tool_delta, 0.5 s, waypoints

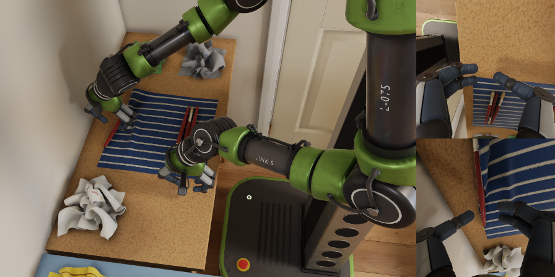R -292 898 676, 0 100 0, 96 0 -29, 37, tips 0 -27 130, 12 27 131, -12 28 131. L -74 881 468, 1 100 0, -99 1 14, 24, tips 0 21 129, 12 -20 131, -12 -20 131. Base. Camera 1697, -2 82 57, 100 3 0

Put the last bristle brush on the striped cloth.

R496497505500500500486t500507499i500493499m500492499 L500500500500500501499t500500500i500500500m500500500
